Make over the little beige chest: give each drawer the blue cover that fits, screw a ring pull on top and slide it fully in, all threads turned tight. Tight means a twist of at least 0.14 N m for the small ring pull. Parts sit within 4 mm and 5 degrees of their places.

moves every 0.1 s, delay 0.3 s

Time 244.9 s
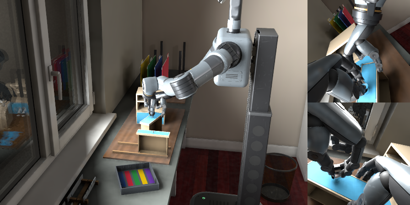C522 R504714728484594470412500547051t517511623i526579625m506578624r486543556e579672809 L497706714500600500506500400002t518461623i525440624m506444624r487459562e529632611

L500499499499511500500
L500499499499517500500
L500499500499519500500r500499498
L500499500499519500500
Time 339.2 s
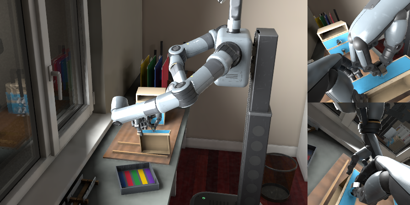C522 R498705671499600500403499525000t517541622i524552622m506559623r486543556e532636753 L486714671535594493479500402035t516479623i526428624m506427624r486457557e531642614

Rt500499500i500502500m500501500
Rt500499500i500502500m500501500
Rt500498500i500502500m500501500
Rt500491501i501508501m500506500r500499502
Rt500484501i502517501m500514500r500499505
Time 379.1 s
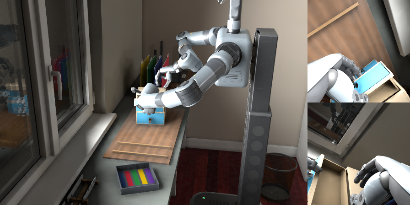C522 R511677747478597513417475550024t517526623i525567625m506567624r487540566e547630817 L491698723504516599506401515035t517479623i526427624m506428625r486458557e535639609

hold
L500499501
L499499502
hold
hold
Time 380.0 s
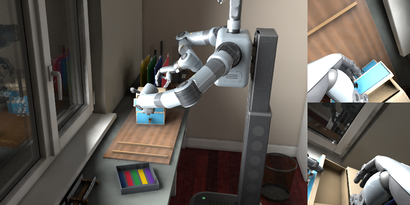C522 R511677747478597513417475550024t517526623i525567625m506567624r487540566e547630817 L490698725504516599506401516035t517479623i526427624m506428625r486458557e534640610

L502498504501500500500
L503498503502500499500
L503499503502500499500
L502500503503500500500
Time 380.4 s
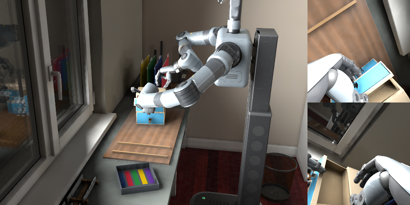C522 R511677747478597513417475550024t517526623i525567625m506567624r487540566e547630817 L491698726504515599506401515035t517479623i526427624m506428625r486458557e533640610

L501501502503500500500
L500502502503500500500
L500502503504500500500
L501502504504500500500
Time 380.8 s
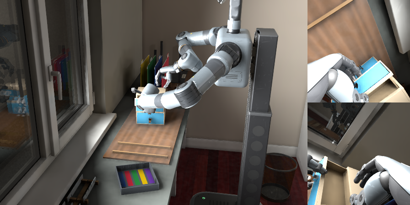C522 R511677747478597513417475550024t517526623i525567625m506567624r487540566e547630817 L492698727504512599505401512035t517479623i526427624m506428625r486458557e534642611

L501502504503500500500
L500502504503500500500
L500502503503500500500
L501501502503500501500
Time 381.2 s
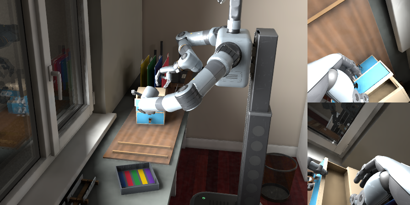C522 R511677747478597513417475550024t517526623i525567625m506567624r487540566e547630817 L492700729504508600505400508035t517479623i526427624m506428625r486458557e535645611

L501499501
hold
hold
hold
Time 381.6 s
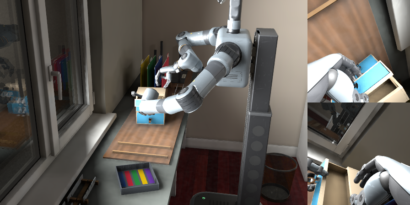C522 R511677747478597513417475550024t517526623i525567625m506567624r487540566e547630817 L492700729504506600505400505035t517479623i526427624m506428625r486458557e536647612

hold
hold
hold
L501498501
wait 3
L501501505503500500500
L501503509504500500500
L502503512504500500500
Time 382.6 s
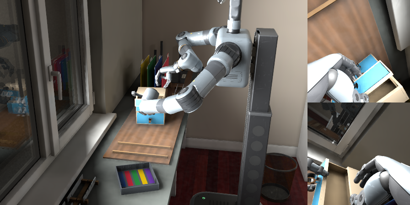C522 R511677747478597513417475550024t517526623i525567625m506567624r487540566e547630817 L492700730504506600505400506035t517479623i526427624m506428625r486458557e536647612

L502502512504500500500
L502502512504501500500
L501501510503500500500
L502500507502500500500
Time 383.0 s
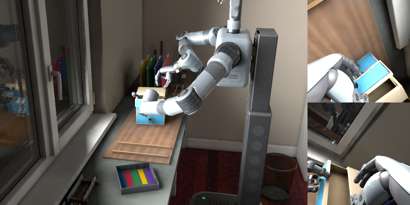C522 R511677747478597513417475550024t517526623i525567625m506567624r487540566e547630817 L492702733504502600505400502035t517479623i526427624m506428625r486458557e536651615

hold
hold
L502498501
L502499501500500500500t502472492i499516497m500516495
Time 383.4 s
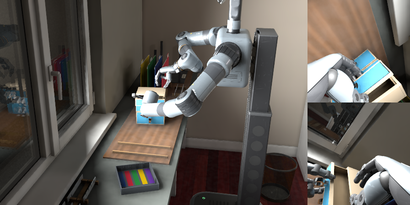C522 R511677747478597513417475550024t517526623i525567625m506567624r487540566e547630817 L492702737504499600504400499035t517479623i526427624m506428625r486458557e536653617

Lt501490498i500505499m500506498
Lt500501500i500499500m500499500
Lt500501500i500499500m500499500
Lt500502500i500499500m500499500
Lt500502500i500499500m500499500
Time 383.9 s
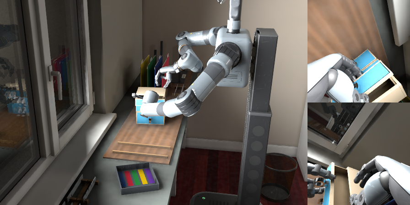C522 R511677747478597513417475550024t517526623i525567625m506567624r487540566e547630817 L492702737504500600504400499036t517479623i526427625m506427625r486458557e536653617

Lt500506500i500495500m500495500r500501501
Lt500509500i501489500m500490500r500501505
Li501489500m500490499r500502506
Lt499504500i501491500m500492499r500501506
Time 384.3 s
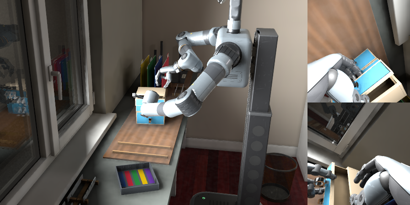C522 R511677747478597513417475550024t517526623i525567625m506567624r487540566e547630817 L493702737504499600504400499042t517482624i526423625m506424625r486458557e536653617

Lt499501500i500499500m500499500r500501505
Lt500499500i500505500m500503500
Lt500499500i499507500m500505500r500500502
hold
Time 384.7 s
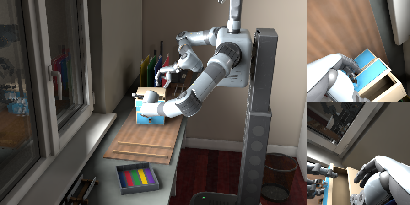C522 R511677747478597513417475550024t517526623i525567625m506567624r487540566e547630817 L493702737504499600504400499061t517490624i527412625m506413624r487460563e536653617

hold
hold
hold
L499500500
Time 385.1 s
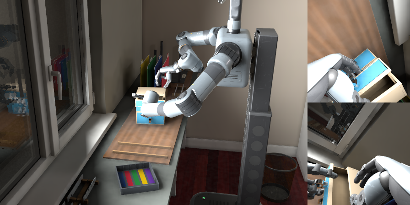C522 R511677747478597513417475550024t517526623i525567625m506567624r487540566e547630817 L493702737504499600504400499056t517489624i527417625m506417624r487460566e536653617

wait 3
L500502497
L500504493
L499503486
L499500479
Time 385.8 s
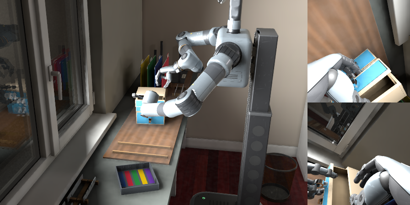C522 R511677747478597513417475550024t517526623i525567625m506567624r487540566e547630817 L492702737504499600504400499056t517489624i527417625m506417624r487460566e536653617

L499499475
L499499475
L498498475
L499497477499500500500
